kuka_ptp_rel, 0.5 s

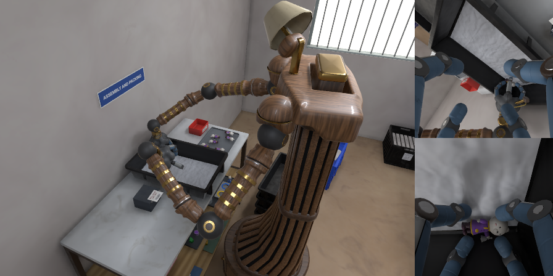R joints 18 76 -109 59 75 -79 100, 805 -194 832, -2 -30 -95, 60 -77 23, 53, tips 0 -37 180, 35 0 179, 0 36 179, -35 0 179. L joints 64 51 -69 114 94 -98 -58, 578 195 1095, -9 -64 -76, 20 74 -65, 81, tips 0 51 179, 51 0 179, 0 -50 179, -51 0 179. Torso joints 416. Base. Camera 107 1251 2067, 21 -79 -58, -97 -25 0

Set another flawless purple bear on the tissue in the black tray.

R: PTP_REL {A1 8.53, A2 7.48, A3 2.43, A4 16.95, A5 3.35, A6 -4.65, A7 3.50}
R: GRIP(56.9)
R: SET_thumb({thumb_x 0.0, thumb_y 2.6, thumb_z -1.9})
R: SET_index({index_x 3.1, index_y 0.1, index_z 0.0})
R: SET_middle({middle_x 0.1, middle_y 2.4, middle_z 0.1})
R: SET_ring({ring_x -1.7, ring_y -0.1, ring_z -0.1})
L: PTP_REL {A1 0.00, A2 0.05, A3 0.06, A4 0.17, A5 0.06, A6 -0.02, A7 0.16}
L: GRIP(82.0)
